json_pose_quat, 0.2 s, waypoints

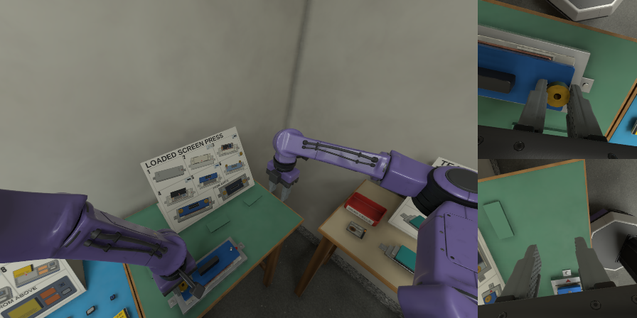R 509 -291 175, 0 0 -100, -93 -38 0, 44. L 367 70 53, 0 0 -100, -42 91 0, 27. Base. Camera 132 -26 669, 75 -24 -62, -30 -95 0
{"right": {"position": [0.509, -0.291, 0.175], "rotation": [0.002, 0.829, -0.559, 0.001], "gripper": 0.044}, "left": {"position": [0.367, 0.070, 0.053], "rotation": [0.001, -0.218, 0.976, 0.000], "gripper": 0.027}, "base": [0.000, 0.000, 0.000]}

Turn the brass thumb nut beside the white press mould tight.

{"right": {"position": [0.510, -0.291, 0.175]}, "left": {"rotation": [0.001, 0.097, 0.995, 0.000], "gripper": 0.017}}
